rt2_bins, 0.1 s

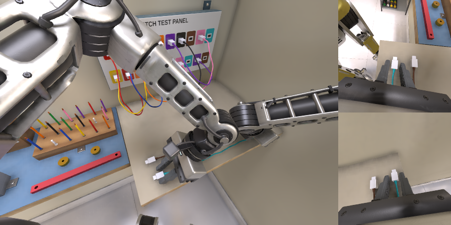R 442 -272 16, 38 -64 -66, -86 -51 1, 26. L 250 51 16, -26 56 -79, 91 42 0, 26. Base. Head 9 46. Camera 120 12 397, 69 11 -71, 15 -99 0

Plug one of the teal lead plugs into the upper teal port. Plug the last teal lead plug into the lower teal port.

0 128 128 128 129 128 128 195 128 128 128 128 128 128 195 128 128 128 128 128
